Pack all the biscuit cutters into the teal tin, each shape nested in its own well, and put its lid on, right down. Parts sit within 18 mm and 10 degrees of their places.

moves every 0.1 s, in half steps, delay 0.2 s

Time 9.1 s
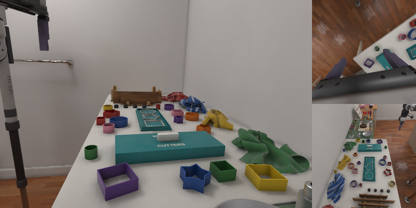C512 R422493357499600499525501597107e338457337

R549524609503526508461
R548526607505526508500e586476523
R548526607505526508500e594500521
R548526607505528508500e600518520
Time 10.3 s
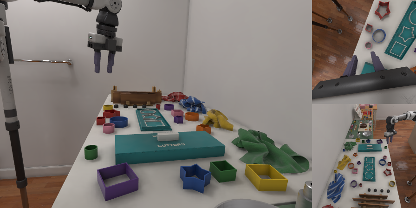C512 R452509422486598513572501570040e391458353

R550528606508526503500
R552530606508526503500
R550530606508526503500
R550530606508526503500
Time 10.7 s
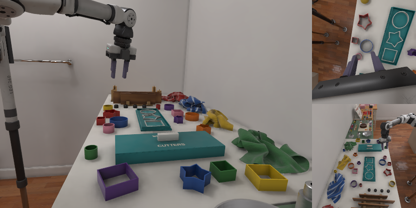C512 R462515444486597520583501555040e406461366

R552530606508526501500
R552532606508526501500
R550534606510526501500
R552534604510528501500
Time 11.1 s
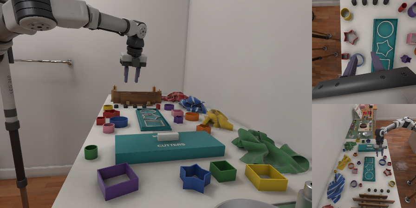C512 R472521466487595528592501539040e418466380

R552534604508528501500e533522584
R552536604508526501500e529524588
R552538604510526499500e525526588
R554542602510528499500e521534591
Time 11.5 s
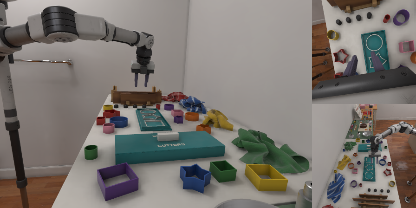C512 R482528487492593535598501521040e426472397

R554542600510528499500
R552546600510526499500
R554550598510526497500
R552558594508528497500
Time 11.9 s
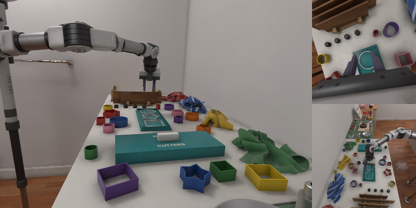C512 R493536508498591542600501503040e431478416

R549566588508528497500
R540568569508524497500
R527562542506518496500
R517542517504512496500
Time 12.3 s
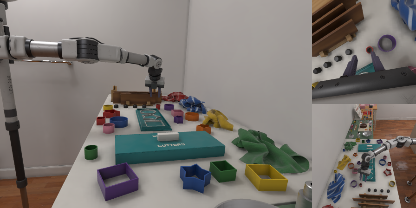C512 R502548527507588547599501485040e430488439

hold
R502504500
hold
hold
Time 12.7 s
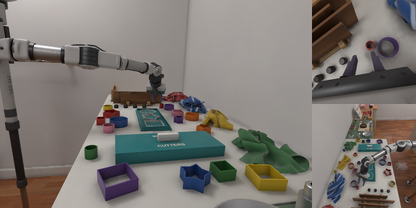C512 R505556531511587548598499478040e428494447

R490488499496490500500
R476478496492480499500
R461466495488470497500
R455464491486464497500
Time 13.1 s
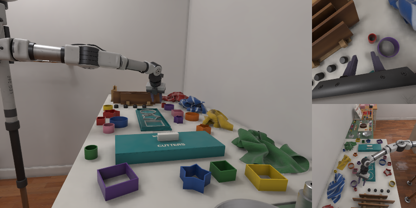C512 R504555531511587548598499480040e428493447

R451462492486462497500
R449466490484462497500
R449470490484462497500
R451478490484462499500
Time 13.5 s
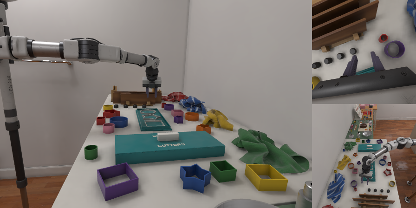C512 R494547529501592540600496506040e429488444

R457486491484462499500
R461490491484462497500
R469492492486464497500
R475496494488470499500
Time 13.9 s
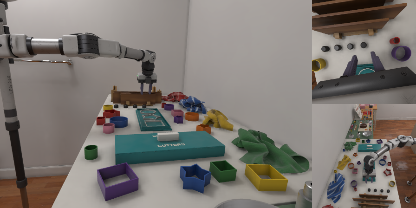C512 R486543528494595530595497530040e429483444

R482500495490476499500
R488500497492484499500
hold
hold
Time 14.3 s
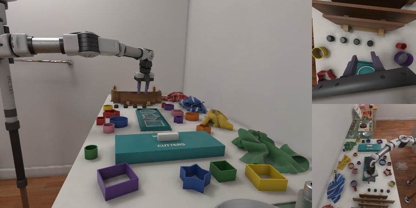C512 R480542526490598518586499551040e428481446

R500500500500500500500
R500500500
hold
B503502500
B512509500
B524519500
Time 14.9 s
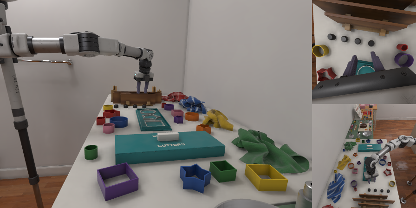C512 R480542526490598517585500553040e428481447

B536528500
B545534500
B548536500
B547536500
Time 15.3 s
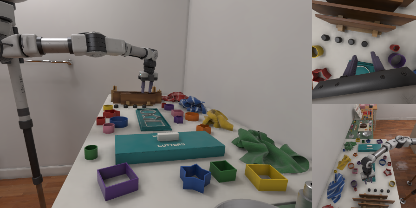C512 R489542530490598517585499553040e437481452

B541531500
B532524500
B519515500
hold
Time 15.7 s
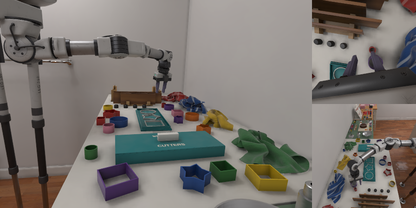C512 R511542540490598517585500553040e458481461

hold
hold
hold
hold
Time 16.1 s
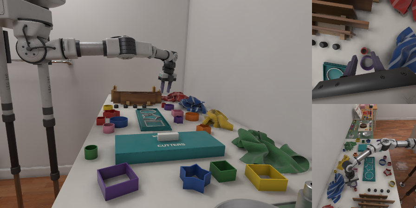C512 R517542543490598517585500553040e464481464

hold
hold
R498510500
R498524500500498500500
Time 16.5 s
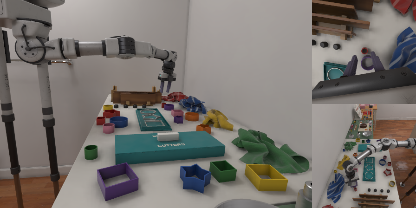C512 R516542543490598517585500553040e464481464

R498550500
R500570500
R500584500
R500580500
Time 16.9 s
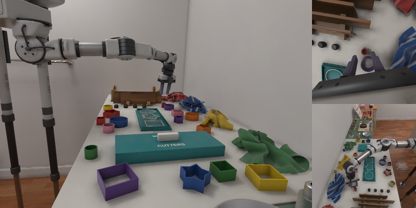C512 R516547543490598517584499554040e464483464

R500560502
R500538500
R500518500
hold
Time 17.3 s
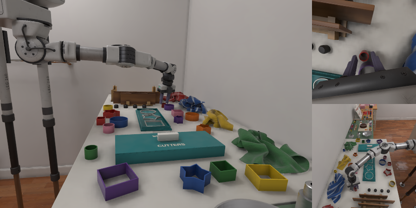C512 R516562543490598517584500554040e464491465

hold
R500498500500500500485
hold
hold
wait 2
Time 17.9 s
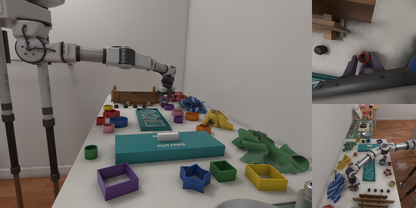C512 R516564543490598517584500554040e464492465

hold
R500496500
R500468500500500500497
R498434500
R498406496
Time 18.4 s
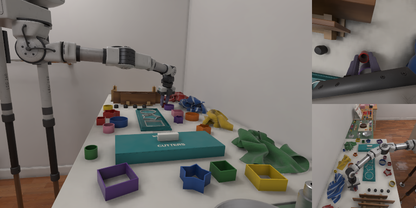C512 R516564543490598517584500554027e464492465

R493398487
R486398471
R474408454
R463430433
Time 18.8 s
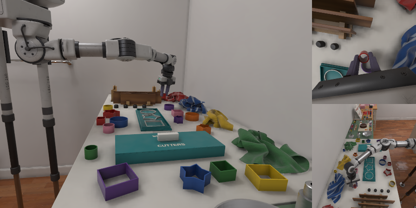C512 R515545541490598517584499553027e465483462

R455454417
R451478408e497460382
R446494404
R446508402
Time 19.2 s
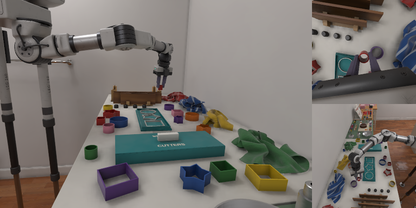C512 R507532527491598517585499553027e466473443

R448520406
R455544415
R462568431
R472590450
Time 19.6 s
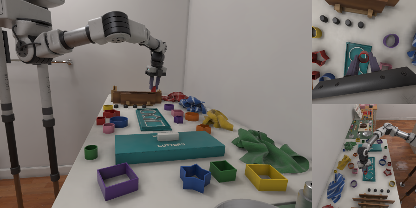C512 R497534508490598517585499553027e463468420

R481598467
R491588483
R497566492
R500536500
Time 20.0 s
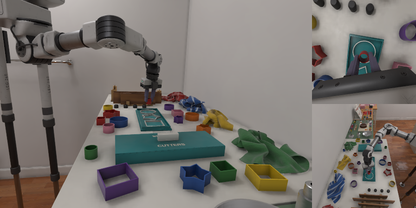C512 R491552499490598517584500554027e462474409

hold
hold
hold
hold
R500508500
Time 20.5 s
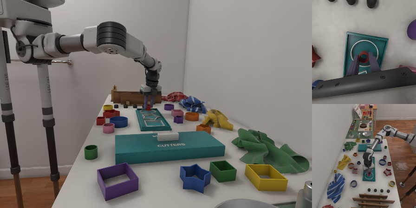C512 R491559498489598517584500554027e462478409

R500518500
R500522500
R500516500
R500510500
hold
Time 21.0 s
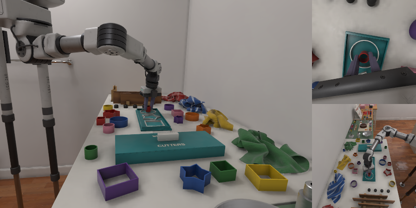C512 R491561498489598517584500554027e462480409

hold
R500500500500500500522
hold
hold
hold
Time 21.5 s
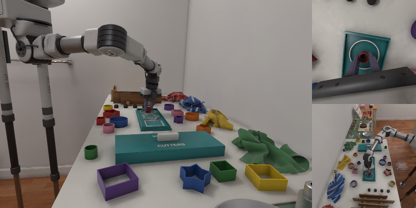C512 R491563498489598517584500554027e463480409

hold
hold
R500498500
R500480500
R498458494
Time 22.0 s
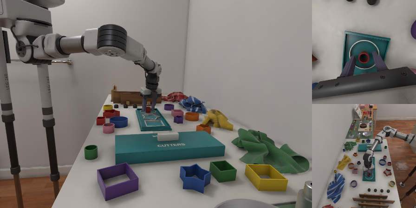C512 R491563498489598517584500554049e463480409

R491442467498506500500
R481440435496512498500
R473456406496516498500
R470478394496518498500
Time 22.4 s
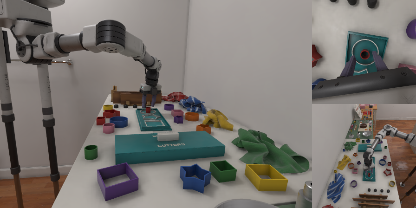C512 R491557498490598517584500554049e461476406

R469494386496520498500
R467500386494520498500e433468419
R467500386494520498500e428468423
R467500386494520500500e422472426
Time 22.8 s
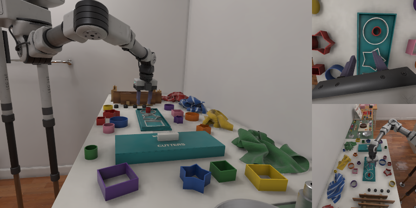C512 R486550479493599515590500543049e450468389

R467500386496520500500e416476428
R467500386494520498500e413478435
R467500386494518498500e409484439
R467502386494518500500e405512435
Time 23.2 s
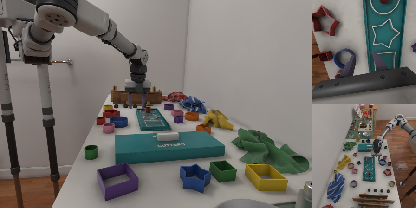C512 R478550453496599513596500528049e434463373

R467500386494520500500e403516441
R467502386494520500500
R467500386494520500500
R467500386494520500500
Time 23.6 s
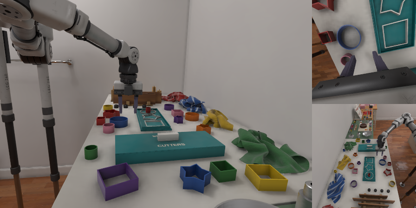C512 R472550433498600510599500517049e415463360

R467500386494520500500
R467500386494520500500
R467500386494520500500e408520481
R467502386494520500500e415530485
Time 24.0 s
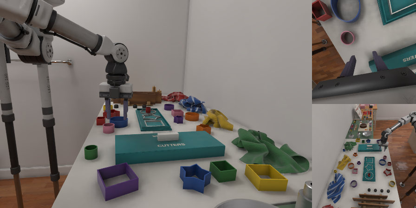C512 R465550410500600506600500503049e395461354

R467510386494520500500
R469518392494520500500
R476530420494516500500
R484538451496512502500
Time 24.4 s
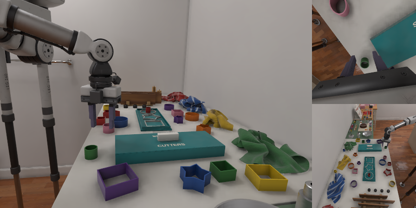C512 R457550384500600502599500487049e377464351

R494528478
R500510494498502500500
R500500500
hold
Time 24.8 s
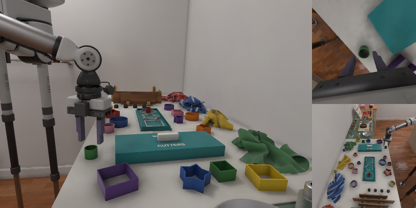C512 R454556372499600500598501478049e372467351

hold
R500510500
R498520502
R498532502
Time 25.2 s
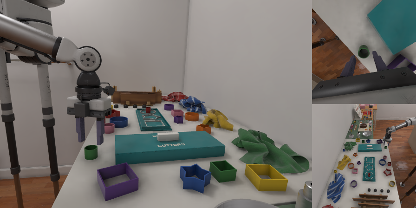C512 R454556372499600499598500478049e372467351

R500536500
R500532500
R500522500
R500510500
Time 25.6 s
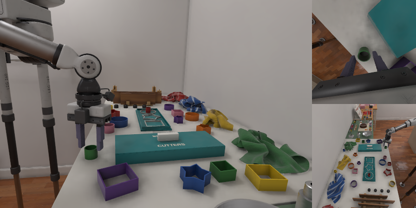C512 R453562372499600499598500478049e373470350

hold
hold
R500500500500500500485
hold
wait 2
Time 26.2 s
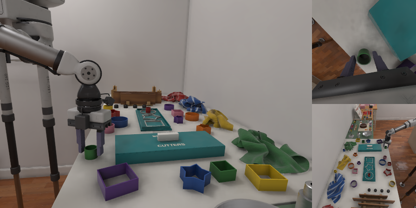C512 R453565372499600499598500478049e374471350

hold
hold
R500496500
R500480500500500500497
R502458504500500500497
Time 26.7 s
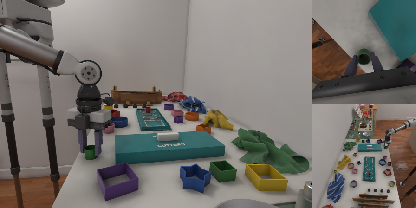C512 R453565372499600499598500478036e374471350

R506432520
R511418539
R519428567
R527452588
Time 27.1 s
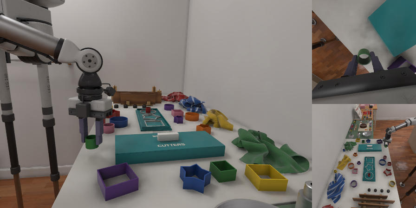C512 R454557373499600499598500478036e373467351

R530476604
R530490606
R533498608
R533500608
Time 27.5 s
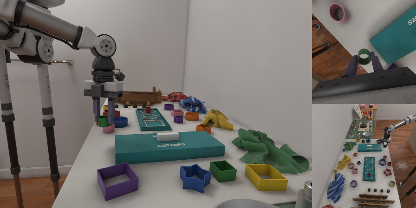C512 R460546392499600499598500478036e382460353

R533500608
R531500608
R531500608
R533500608
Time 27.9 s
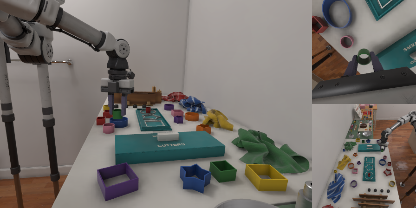C512 R466546414500600499598500478036e401459356

R533500608
R533500608
R531500608
R533500608
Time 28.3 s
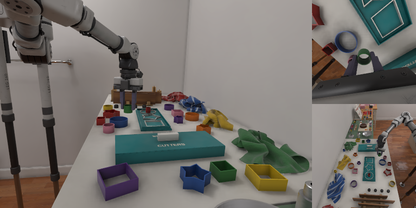C512 R473546436500600499598500478036e421459365

R533500608
R531500608
R531500608
R531500608
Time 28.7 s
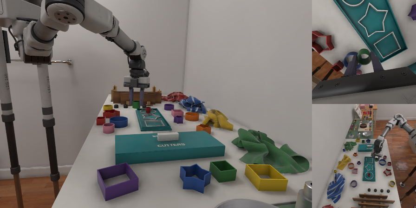C512 R479546458500600499598500478036e440461379

R533500608
R532502606
R532510606
R530522600
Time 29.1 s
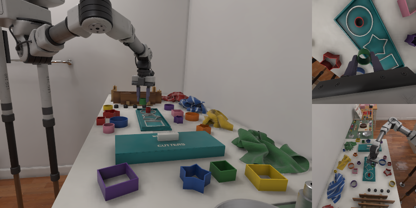C512 R486546479500600499598500478036e454463396

R522534575
R513538543
R505526516
hold
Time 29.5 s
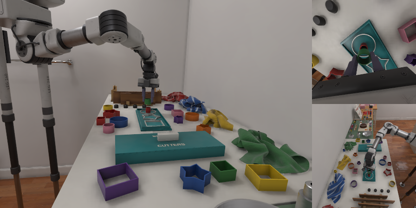C512 R491551497500600499598500478036e462468414

R500500500
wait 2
R500504500
R500508500
R500518500
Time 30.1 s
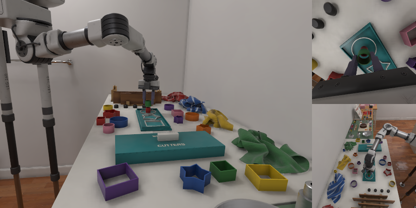C512 R491553498500600499598499478036e463470417

R500526498
R500536498
R500538500
R500530502
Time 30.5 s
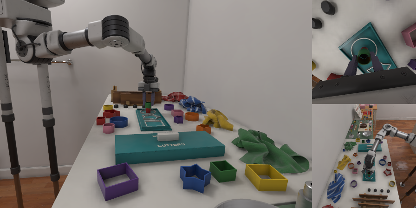C512 R491556498500600499598500478036e464472417

R500520500
R500508500
hold
hold
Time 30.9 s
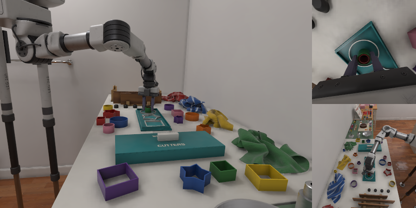C512 R491563498500600499598500478036e465475418

hold
R500500500500500500522
hold
hold
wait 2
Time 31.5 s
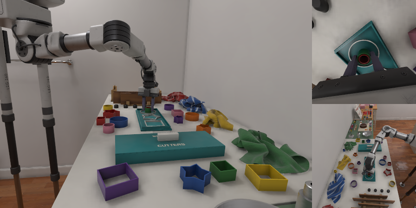C512 R491563498500600499598499478045e465476418

hold
R500498500
R500480500
R498458496
R486440471
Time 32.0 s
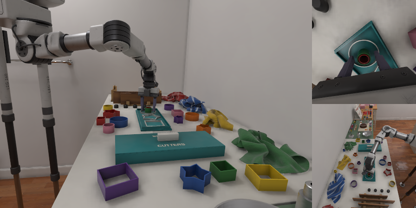C512 R491563498500600499598499478058e465475418

R469438440
R457454413
R450476400
R448494394
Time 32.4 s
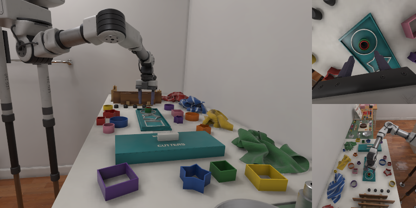C512 R488551491501600499598499478058e461469411

R446500394
R446500394
R448500394
R448500394
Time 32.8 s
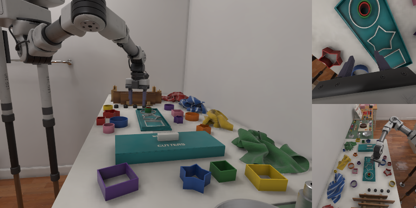C512 R478550472501600499598499478058e450463391

R448502394e407496413
R448502394e398524408
R448502396e391530412
R448508396
